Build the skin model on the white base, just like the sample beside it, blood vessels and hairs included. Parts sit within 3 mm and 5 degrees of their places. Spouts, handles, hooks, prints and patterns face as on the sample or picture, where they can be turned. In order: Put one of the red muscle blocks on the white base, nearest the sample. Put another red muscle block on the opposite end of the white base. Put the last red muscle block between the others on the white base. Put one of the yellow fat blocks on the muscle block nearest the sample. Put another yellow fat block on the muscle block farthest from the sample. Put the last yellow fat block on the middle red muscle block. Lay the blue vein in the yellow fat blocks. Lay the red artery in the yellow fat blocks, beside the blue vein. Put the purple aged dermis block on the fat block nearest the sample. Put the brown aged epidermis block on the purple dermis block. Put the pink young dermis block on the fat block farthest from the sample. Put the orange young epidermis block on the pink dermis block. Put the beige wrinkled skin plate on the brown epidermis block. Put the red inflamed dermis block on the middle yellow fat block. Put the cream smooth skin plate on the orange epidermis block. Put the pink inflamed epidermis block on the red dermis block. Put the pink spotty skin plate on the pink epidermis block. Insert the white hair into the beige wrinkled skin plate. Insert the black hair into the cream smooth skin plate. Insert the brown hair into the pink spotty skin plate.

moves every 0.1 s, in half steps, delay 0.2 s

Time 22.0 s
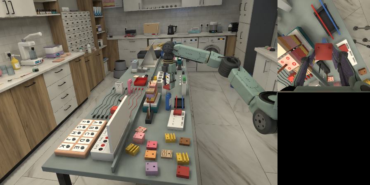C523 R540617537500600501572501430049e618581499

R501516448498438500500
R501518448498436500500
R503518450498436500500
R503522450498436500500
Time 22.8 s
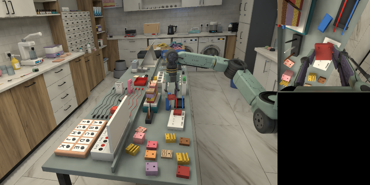C523 R541626515500600500598500518049e628586502

R503534446498436500500
R501534446500436500500
R502536442500438500500
R502538440498438500500
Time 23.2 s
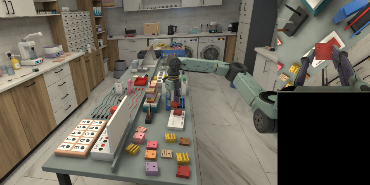C523 R542633504500600500579500561049e630591504

R503542434498438500500e500508502
R501540434500444500500e498500500
R502534442500456500500e496506501
R502526460498472500500e494514503
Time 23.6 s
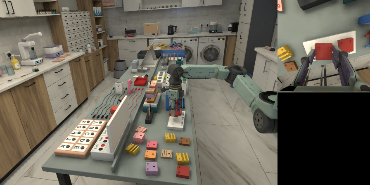C523 R542642490500600500544500590049e630595505

R500512482498488500500
R501502496
hold
hold
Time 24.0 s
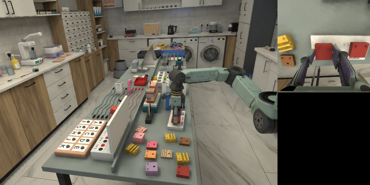C523 R543646483500600500527500596049e630596506

R500506500
R500514500
R498516500
R500516502
R500516502
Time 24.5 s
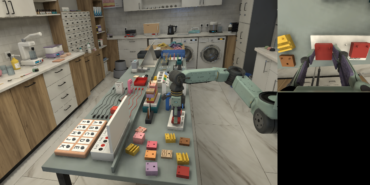C523 R543648483500600500527500596049e630597506

R500518500
hold
hold
R500506500
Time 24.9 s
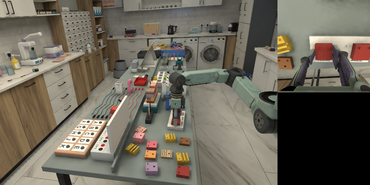C523 R543650483499600500527500596049e630598506

R500502500
R500500500
hold
hold
R500500500500500500513
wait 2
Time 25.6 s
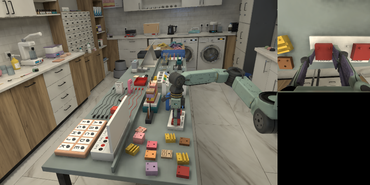C523 R542650483500600500528500596049e630598506

hold
hold
hold
R500484498
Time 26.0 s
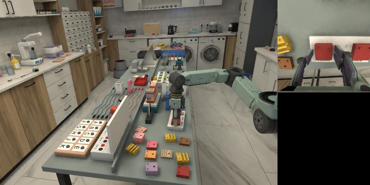C523 R543650483500600500528500596062e630598506

R501454496
R497438475500492500500
R494448439500478500500
R491470408500462500500
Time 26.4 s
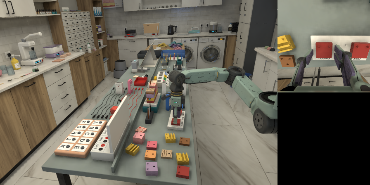C523 R543645483500600500528500596062e629596506

R487492391500450498500
R488504385500442498500
R487508389500440500500
R488508395498440500500
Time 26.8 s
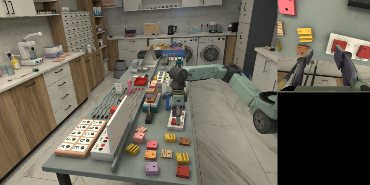C523 R541638465500600500502500600062e621592504

R490508398498438500500
R490508400498438500500
R490508400498438500500e419516475
R488510397498438500500
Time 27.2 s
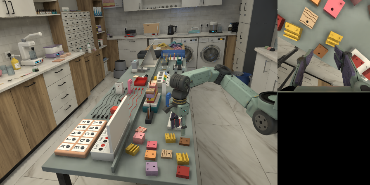C523 R539640445500600501463499593062e605592501

R488510397500440500500
R487512387500440500500
R487516387498444500500
R488520397498454500500
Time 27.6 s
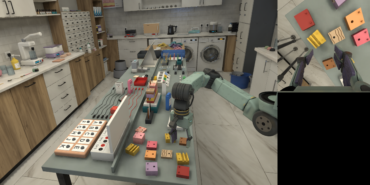C523 R536642420500600501421500561062e587594493

R490520416498466502500
R493512447498482502500
R497506475
hold
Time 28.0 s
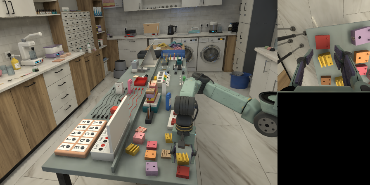C523 R534646398500600501405500531062e570595480

hold
R502498502500500500500
R500510502
R500530502
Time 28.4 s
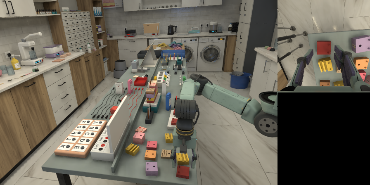C523 R534646395500600500404500528062e568595478

R500540502
R500534500
R500524500
R500520500
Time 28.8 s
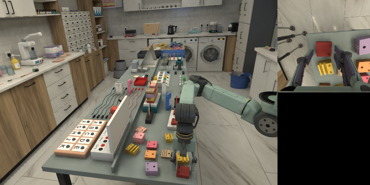C523 R534652395500600500404500528062e567598478

R500514500
hold
R500502500
hold
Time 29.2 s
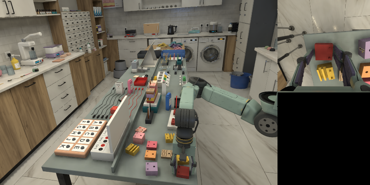C523 R534656395500600500404500528062e567600479

hold
R500500500500500500460
R500500500500500500460
R500500500500500500460
R500500500500500500460
R500500500500500500460
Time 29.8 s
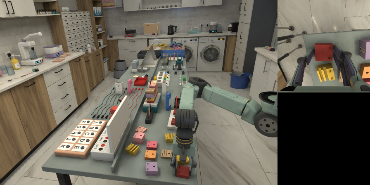C523 R534656395500600500404500528059e567600479

R500500500500500500490
R500500500500500500490
R500500500500500500490
R500484502
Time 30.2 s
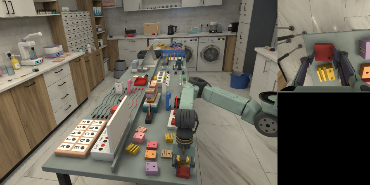C523 R534656395500600500404500528050e567600479

R499454508
R503430525
R507424551e540478532
R511444580e558496550
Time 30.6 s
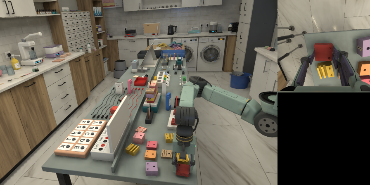C523 R534652396500600500404500528049e568598479

R513472607500500500500e578506563
R516492617e600488564
R518498620e605490559
R517498624e602506553
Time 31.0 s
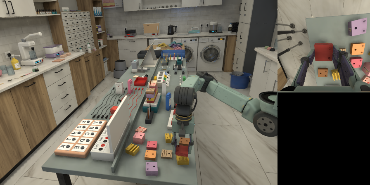C523 R535640409499600499404500528049e580596489

R517498624e603494541
R516498619e597486528
R516496619
R515498623e587496516
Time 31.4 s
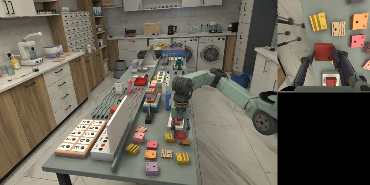C523 R539640438499600499404500528049e603595501

R515498621e580484507
R516496619
R517496624
R516502619
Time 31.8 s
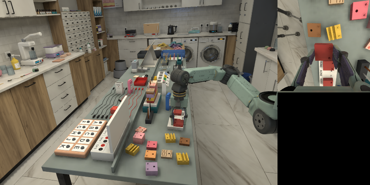C523 R542639464500600499404500528049e622594505

R515512613e543492498
R512528588e533488496
R507546551e518506500
R501546520e508516503
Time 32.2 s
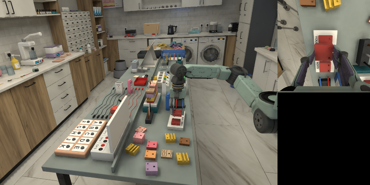C523 R546640490500600499404500528049e633595505

R497524504e502512502
hold
hold
hold
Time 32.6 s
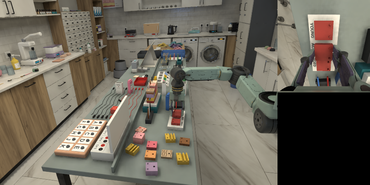C523 R547647498500600500404500528049e636597506

R500506498
R501512496
R501516496498498500500
R500516498
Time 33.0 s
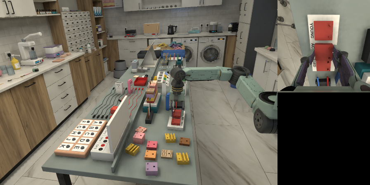C523 R546648497500600500404500528049e636597506

R500516500500500500500
R500516500
R500514500
hold
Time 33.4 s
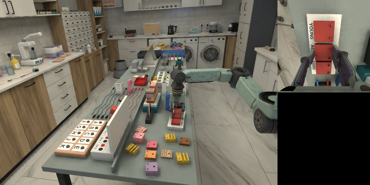C523 R547650497500600499404500527049e636599506

R500504500
R500500500
hold
hold
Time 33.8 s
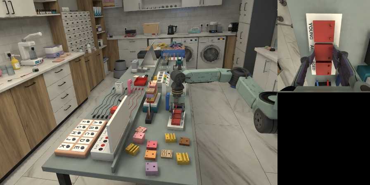C523 R547651497500600500404500527049e636599506

R500500498500500500512
hold
R500498500
hold
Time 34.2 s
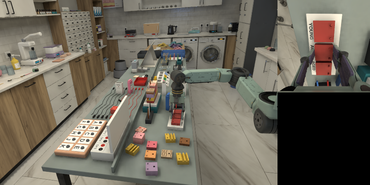C523 R547651497500600499404500527053e636599506

hold
hold
R498482498
R497450494
R488442468500496500500
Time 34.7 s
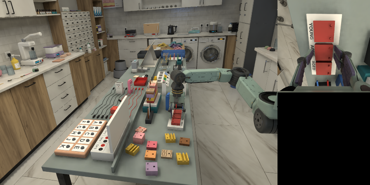C523 R547651497500600500404500527061e636599506

R472464427500490500500
R460488397500484498500
R454506383500480498500
R454516383500480500500
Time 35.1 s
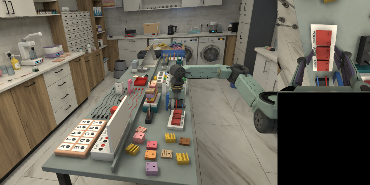C523 R544641489499600500403500524061e632594505

R456518383500480502500
R460518394500482502500
R467514417500488500500
R479510445498494500500
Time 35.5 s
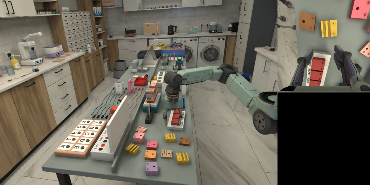C523 R534644464500600500400500509061e615592503

R491504477
R499502496
hold
hold
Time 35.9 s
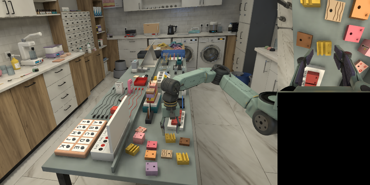C523 R529646451500600500400500503061e605591500

R498518502500498500500
R498534502
R498536502
R500528502500500502500
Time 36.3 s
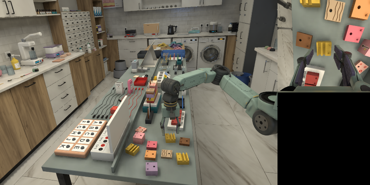C523 R529648451500600500400500503061e605592500

R500520500
R500516500
R500510500
hold
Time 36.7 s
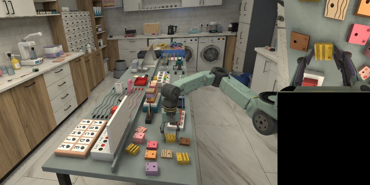C523 R529654451499600500400499503061e605595501

hold
R500500500500500500460
R500500500500500500460
R500500500500500500460
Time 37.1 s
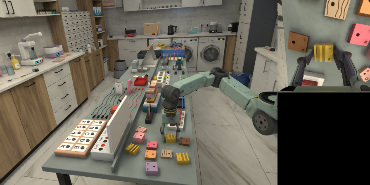C523 R529655451499600500400499503061e605596501

R500500500500500500460
R500500500500500500490
R500500500500500500490
R500500500500500500490
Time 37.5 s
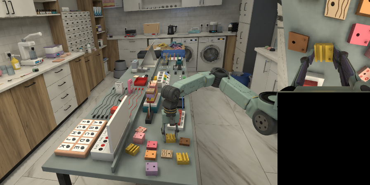C523 R529655451499600500400499503050e605596501

hold
R502496502
R506472515500502500500
R512446532
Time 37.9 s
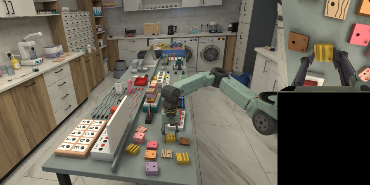C523 R529655451499600500400499503049e605596501

R522438562500506500500
R532448589500510498500
R540462606500514498500
R543476615500516500500
